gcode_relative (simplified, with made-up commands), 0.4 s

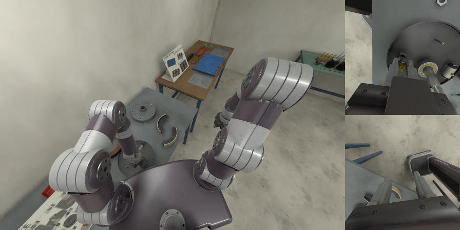R 262 -361 311, 0 0 -100, -100 8 0, 54. L 246 132 119, 0 -1 -100, 69 73 0, 22. Base. Camera 12 -20 913, 57 -15 -81, -25 -97 0

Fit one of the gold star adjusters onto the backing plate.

T1 G91 G1 X0.2 Y0.2 Z0.0
T2 G91 G1 X0.9 Y-0.3 Z-32.8 A0.0 B-0.2 C1.3 S8.3
